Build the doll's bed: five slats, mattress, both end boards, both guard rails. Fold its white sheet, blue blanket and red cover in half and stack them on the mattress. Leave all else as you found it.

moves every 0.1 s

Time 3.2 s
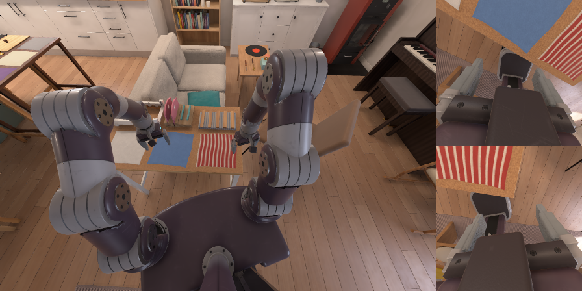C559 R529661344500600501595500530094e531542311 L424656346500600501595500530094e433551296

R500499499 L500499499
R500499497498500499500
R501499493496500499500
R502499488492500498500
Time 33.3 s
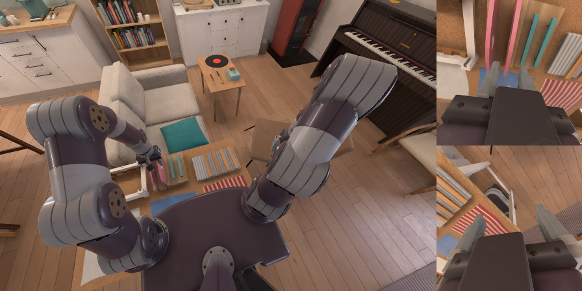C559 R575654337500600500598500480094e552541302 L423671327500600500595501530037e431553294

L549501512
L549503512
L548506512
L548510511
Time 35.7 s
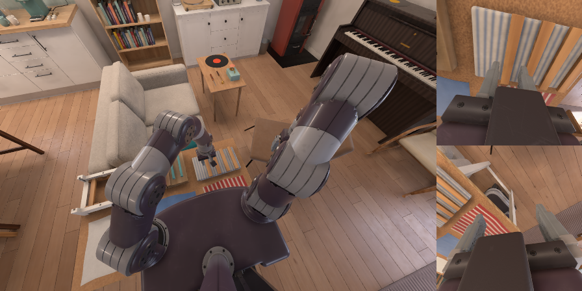C559 R575654336500600500598500480094e551541302 L481697342500600499595500530037e468579310

L499506501
L499509501
L498512501
L498513502
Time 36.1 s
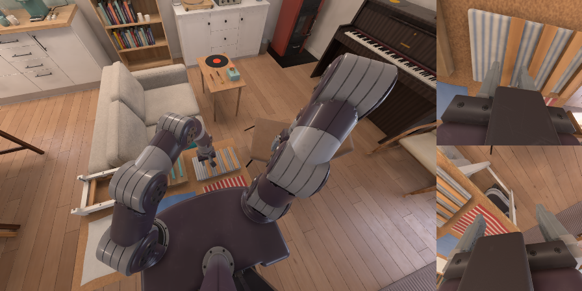C559 R575654336500600500598500480094e551541302 L481700343500600499595500530037e468582311

L499513501
L500512500
L500512500501500500500
L499511499
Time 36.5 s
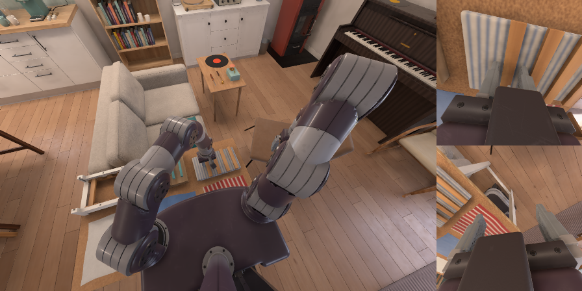C559 R575654336500600500598500480094e551541302 L481707343500600500595500530037e469588313

L499507499
L499503499
hold
hold
L500499499500500500463
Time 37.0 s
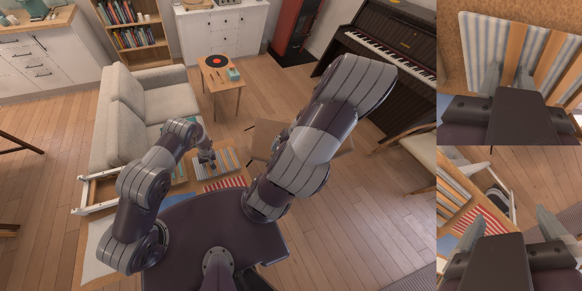C559 R575654336500600500598500480094e551541302 L481708344500600500595500530037e469589313

hold
hold
hold
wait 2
L499489499
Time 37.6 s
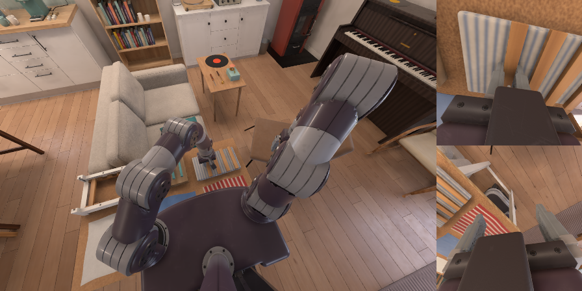C559 R575654336500600500598500480094e551541302 L481709344500600500595500530021e469589313

L499477498
L496467498
L492462496
L482461494
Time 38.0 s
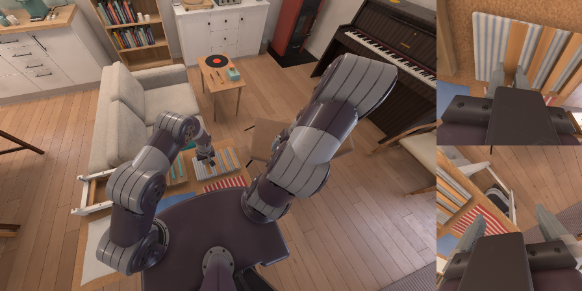C559 R575654336500600500598500480094e551541302 L479696343500600500595500530021e467578310

L472464491
L463468489
L458471487
L457473487
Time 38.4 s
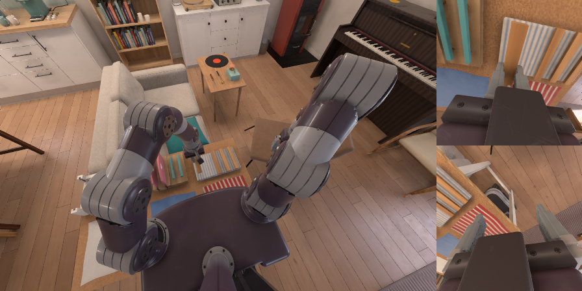C559 R575654336500600500598500480094e552541302 L465682339501600500595499530021e457565304

L457475487
L456478486
L455481486
L454486486
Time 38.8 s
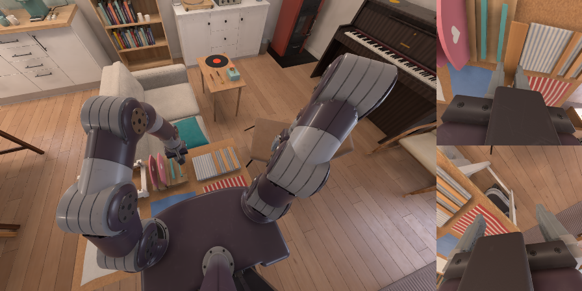C559 R575654337500600500598500480094e552541302 L447673334500600500595500530021e445556298

L453492486
L451496486500500500500
L450498486
L450499486
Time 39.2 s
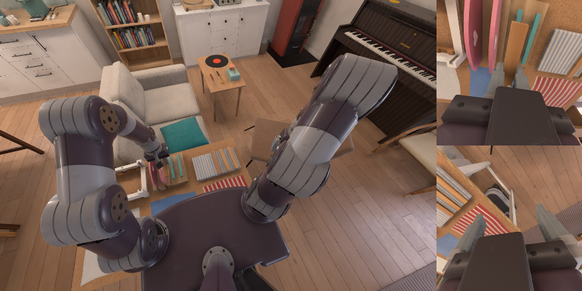C559 R575654337500600500598500480094e552541302 L427671328501600500595499530021e433553294

L450500486
L450500486
L451499486
L451499486
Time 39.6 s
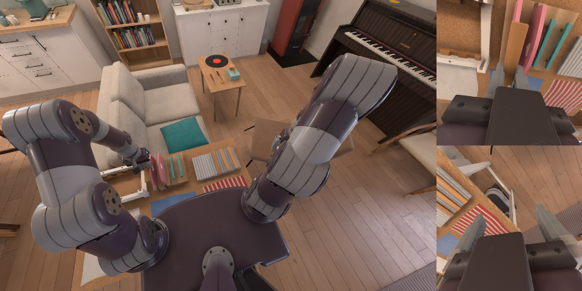C559 R575654337500600500598500480094e552541302 L406671323501600500595499530021e421553291

L451500486
L450500486
L450500486
L451500486
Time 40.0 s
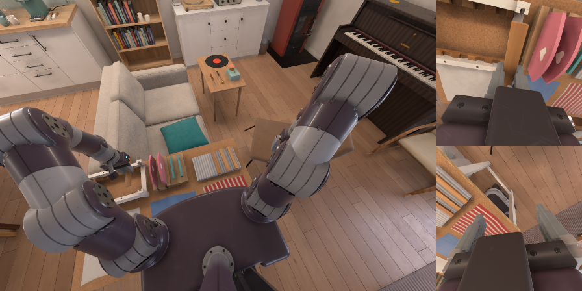C559 R575654337500600500598500480094e552541302 L386671317501600500595499530021e410556287

L450502486
L451506486
L452509487
L453513487
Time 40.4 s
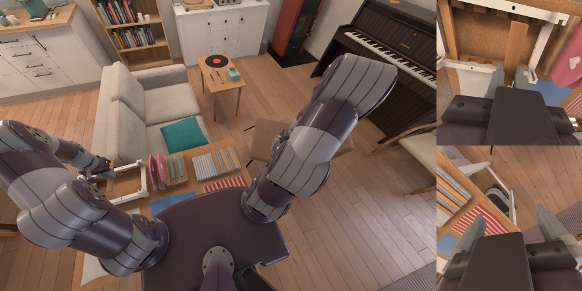C559 R575654337500600500598500480094e552541302 L365673312501600500595499530021e398561284

L454517487
L454522487
L456526488501500501500
L467530490
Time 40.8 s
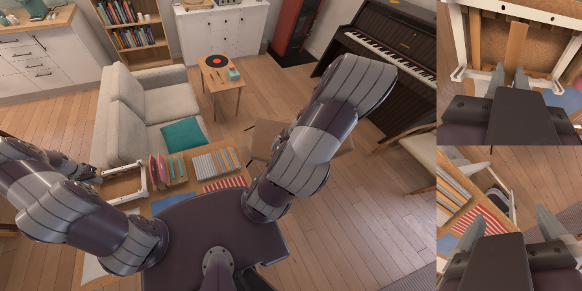C559 R575654337500600500598500480094e552541302 L346682307501600500595499530021e386574282

L479531494
L491529497
L498525498
L500515498
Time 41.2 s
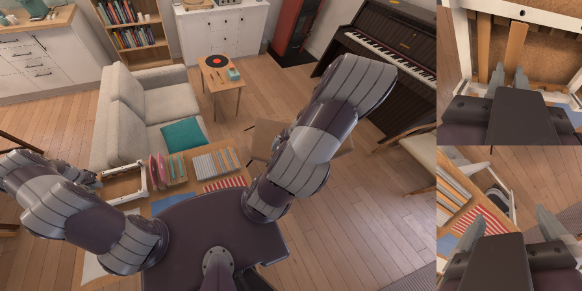C559 R576654337500600500598500480094e552541302 L341695305500600500595500530021e380585282

hold
hold
hold
hold
L501499500
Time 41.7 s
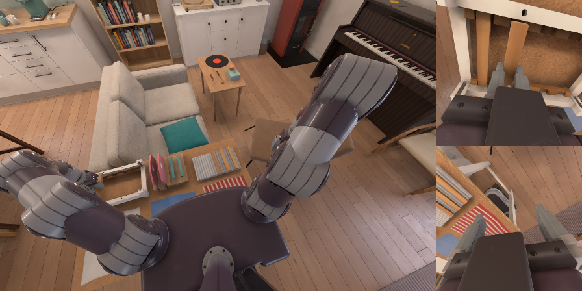C559 R575654337500600500598500480094e552541302 L341696305500600500595500530021e380586282

hold
hold
L502499500
hold
hold
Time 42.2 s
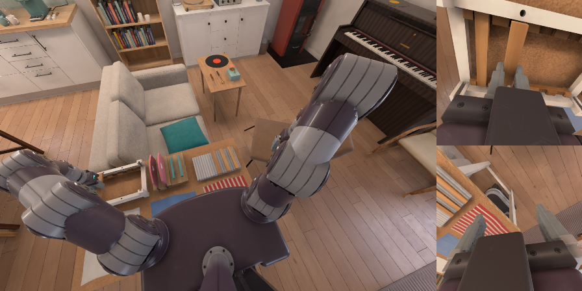C559 R575654337500600500598500480094e552541302 L341696306500600500595500530021e380586283

hold
L500500499
L500502499
L500503499
L500504499
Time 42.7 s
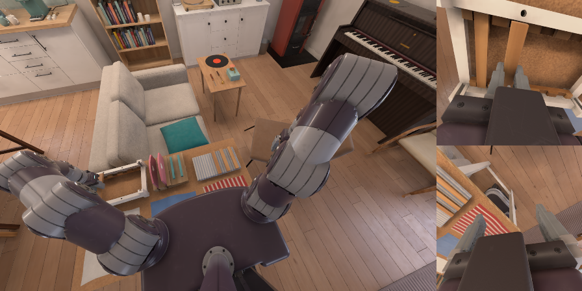C559 R575654337500600500598500480094e552541302 L341697306500600500595500530021e380587283

L500504499
L500504499
L500504499
L501505499
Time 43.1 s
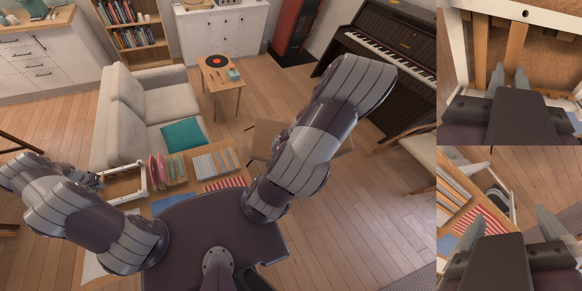C559 R575654337500600500598500480094e552541302 L341699305500600500595500530021e379589283

L501505499
L501504499
L500504499
L500504499
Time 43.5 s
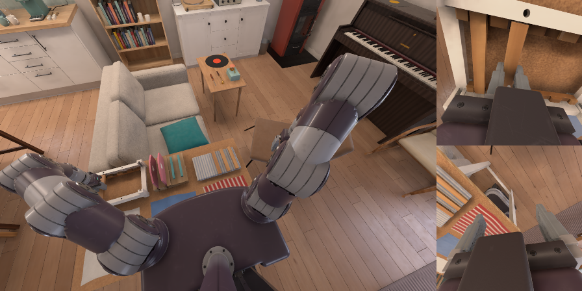C559 R575654337500600500598500480094e552541302 L341702305500600500595500530021e379591283

L500504500
L501504500
L501504499
L501504499
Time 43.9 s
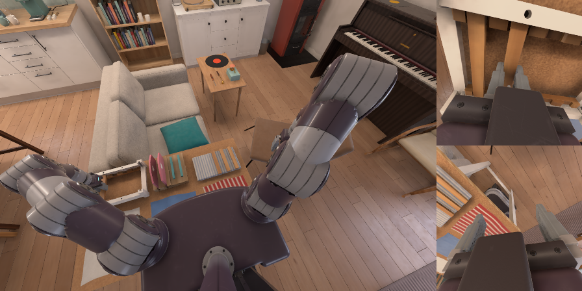C559 R575654337500600500598500480094e552541302 L341704305500600500595500530021e379593283

L501504499
L501505499
L501504499
L500499499500500500500
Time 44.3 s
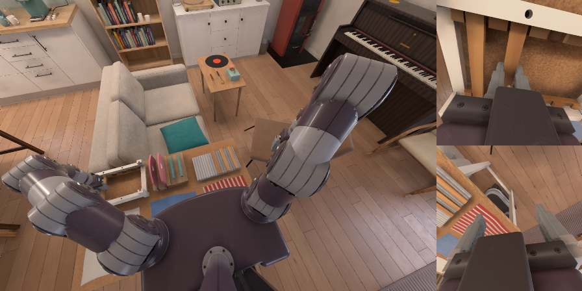C559 R575654337500600500598500480094e552541303 L340705306500600500595500530021e378594284

hold
hold
L501499499
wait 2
L501499500500500500515
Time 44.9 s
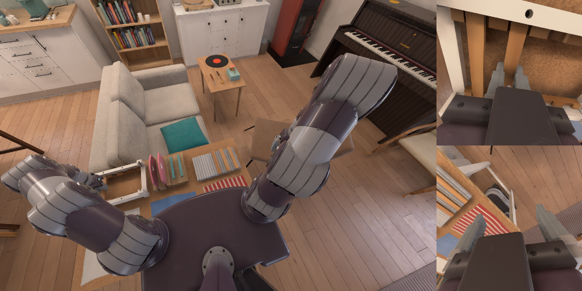C559 R575654337500600500598500480094e552541302 L341705305500600500595500530021e378594284

hold
hold
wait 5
L500499498
hold
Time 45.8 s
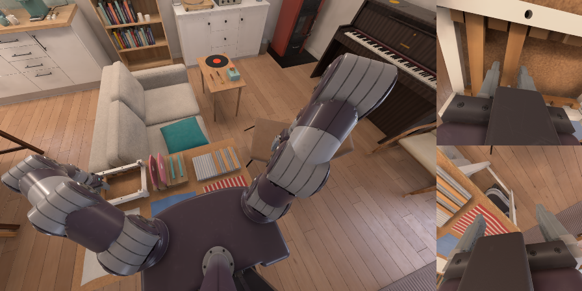C559 R575654337500600500598500480094e552541302 L341705305500600500595500530036e378594284

hold
hold
L501488499
L501476499
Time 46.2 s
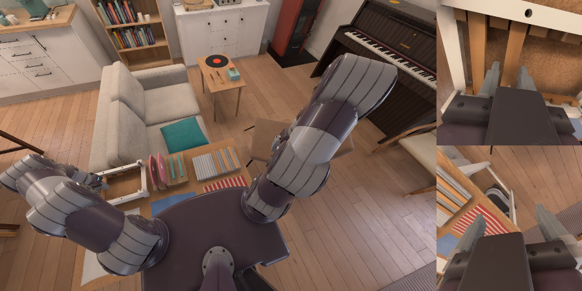C559 R576654337500600500598500480094e553541302 L341702305500600500595500530036e379592283

L502465500
L505459501
L514460503
L524464506
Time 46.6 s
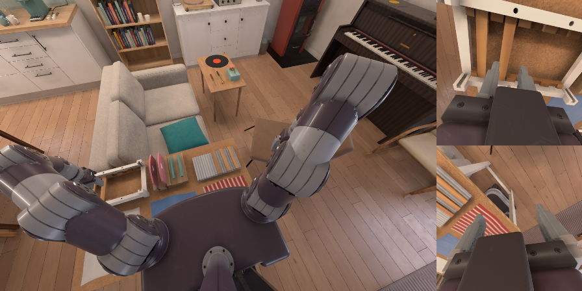C559 R576654337500600500598500480094e552541303 L345686306499600500595501530036e383579282

L535470509
L543475510
L546478511
L546480511
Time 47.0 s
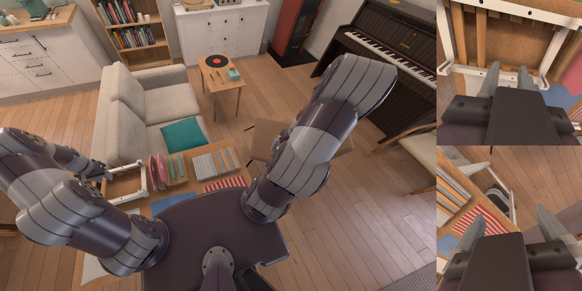C559 R575654337500600500598500480094e552541302 L362676311499600500595501530036e394565284

L547484511
L548487512
L548491512
L548495511
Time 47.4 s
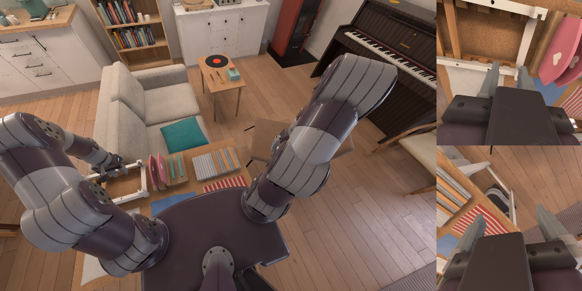C559 R575654337500600500598500480094e552541302 L382671316499600500595501530036e407557286

L549498511
L550499512
L550499512
L550500512
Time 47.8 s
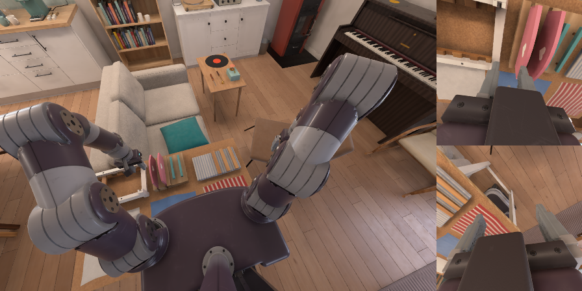C559 R575654337500600500598500480094e552541302 L403671322499600500595501530036e418554290

L550500512
L550500512
L549500512
L549500512500500500500
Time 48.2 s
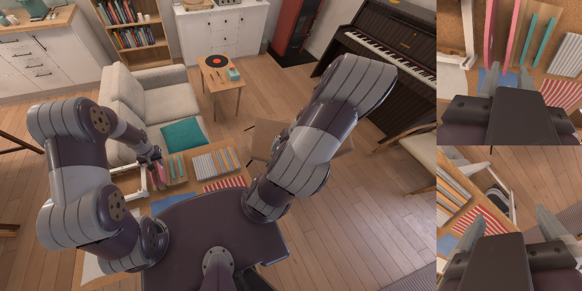C559 R575654337500600500598500480094e552541302 L421671327499600500595501530036e430553293

L549500512
L549501512
L549504511
L549507512
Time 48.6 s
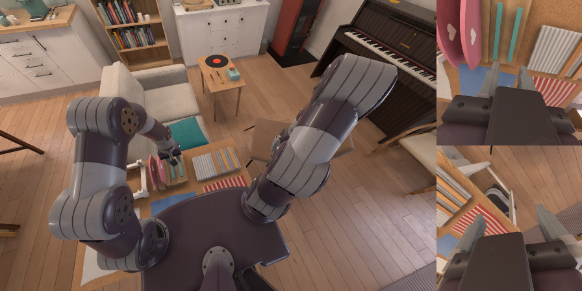C559 R575654337500600500598500480094e552541302 L445673333499600500595501530036e443555297

L548509512
L548511512
L548513511
L548513512
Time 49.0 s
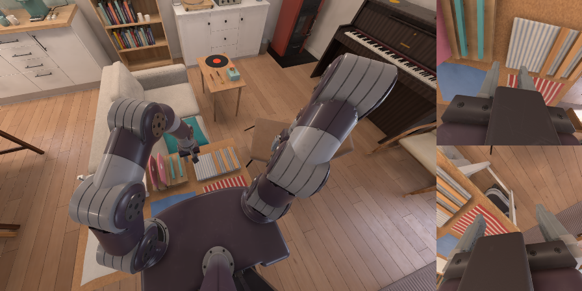C559 R575654337500600500598500480094e552541302 L462677337499600499595501530036e455561301

L547512512
L548513511
L549515512
L548517512
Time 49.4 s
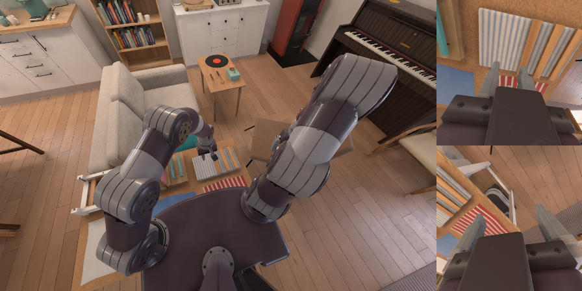C559 R575654336500600500598500480094e551541302 L485684343499600499595501530036e467569305

L538522509
L525526505
L512526502
L504524500
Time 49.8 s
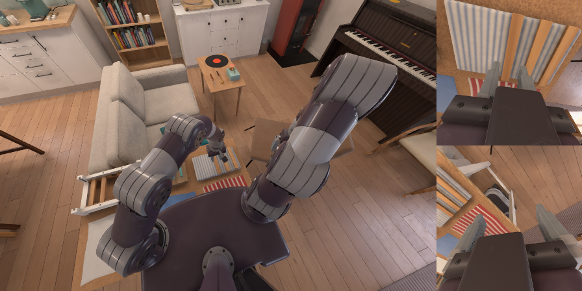C559 R575654336500600500598500480094e551541302 L494694346499600499595501530036e475580308

L500515499
hold
hold
hold
L500503500
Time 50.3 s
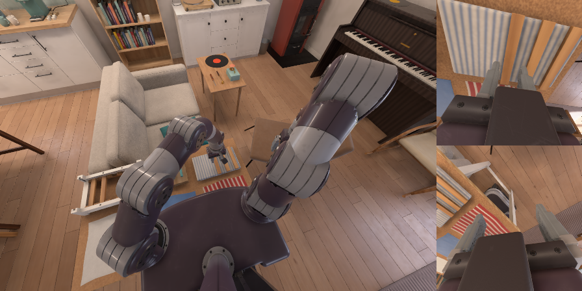C559 R575654336500600500598500480094e551541302 L494697346500600500595500530036e475583309

L499507501
L499511503
L498515503
L499517502
